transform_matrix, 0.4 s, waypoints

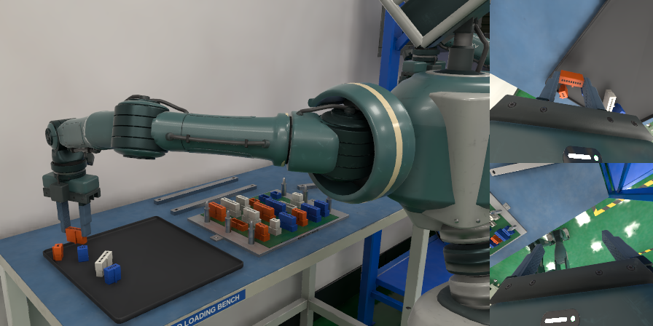R 363 -357 272, -1 0 -100, -12 -99 0, 110. L 534 527 55, 1 -1 -100, -80 -60 0, 43. Base. Camera -439 720 483, 81 -52 -29, -54 -84 1
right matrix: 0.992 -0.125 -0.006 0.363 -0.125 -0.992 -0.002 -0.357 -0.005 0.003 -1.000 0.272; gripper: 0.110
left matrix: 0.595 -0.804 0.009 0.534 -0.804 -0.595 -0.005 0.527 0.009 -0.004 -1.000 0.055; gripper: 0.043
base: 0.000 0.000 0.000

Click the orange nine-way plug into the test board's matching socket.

right matrix: 0.992 -0.125 -0.005 0.363 -0.125 -0.992 -0.002 -0.357 -0.005 0.003 -1.000 0.272
left matrix: 0.589 -0.808 0.003 0.519 -0.808 -0.589 -0.007 0.465 0.008 0.001 -1.000 0.105; gripper: 0.033
